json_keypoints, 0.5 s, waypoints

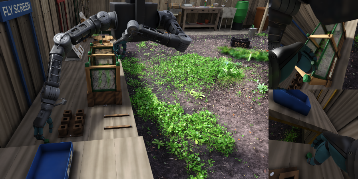R 525 -693 783, 0 1 -100, 75 -66 0, 45, tips 15 17 124, 24 76 125, 7 77 126, -10 40 66. L 201 -177 1068, 1 0 -100, 76 66 0, 16, tips 15 -29 124, 24 -59 125, 6 -63 125, -10 -43 56. Base. Camera 1419 -544 1481, -82 32 -47, 36 93 2
{"right": {"points": [525.2, -694.1, 903.1, 501.3, -671.6, 783.3, 549.5, -714.6, 783.0], "thumb": [15.1, 17.0, 124.4], "index": [23.9, 76.3, 125.4], "middle": [6.7, 76.9, 125.7], "ring": [-10.1, 40.4, 65.9]}, "left": {"points": [200.3, -176.5, 1188.4, 214.7, -164.8, 1068.5, 187.3, -188.5, 1068.3], "thumb": [15.0, -29.4, 124.0], "index": [24.4, -58.5, 125.0], "middle": [6.5, -62.6, 124.7], "ring": [-9.9, -43.2, 56.0]}, "base": [0.0, 0.0, 0.000]}

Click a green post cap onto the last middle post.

{"right": {"points": [525.8, -699.5, 902.2, 501.7, -677.9, 782.1, 550.2, -721.1, 782.2], "thumb": [15.2, 16.9, 124.4], "index": [23.7, 76.6, 125.4], "middle": [6.8, 77.4, 125.5], "ring": [-10.2, 40.5, 65.7]}, "left": {"points": [200.3, -176.1, 1188.3, 209.1, -169.3, 1068.3, 193.0, -183.3, 1068.2], "thumb": [19.5, -61.5, 111.0], "index": [20.2, -40.3, 117.1], "middle": [5.6, -47.5, 117.7], "ring": [-9.9, -43.3, 56.1]}}
